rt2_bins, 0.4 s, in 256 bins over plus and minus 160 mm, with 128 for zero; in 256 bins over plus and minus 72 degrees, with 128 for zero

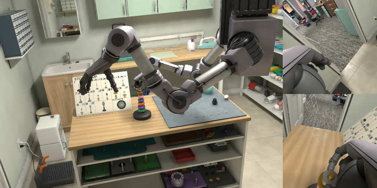R 606 -317 203, -7 36 -93, 100 6 -5, 13, tips 15 25 108, 22 63 110, 5 43 71, -11 40 63, -27 38 57. L 593 425 535, 0 0 -100, -100 0 0, 96, tips 15 12 123, 26 -105 124, 5 -106 125, -16 -106 122, -40 -102 103. Base. Camera 254 1270 901, 19 -89 -41, -98 -18 -8

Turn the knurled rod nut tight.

0 128 127 128 129 128 42 255 128 128 128 128 128 128 128 128 124 128 129 124 128 128 127 128 128 128 128 128 128 0 128 128 128 128 128 128 128 128 128 128 128 128 128 128 128 128 128 128
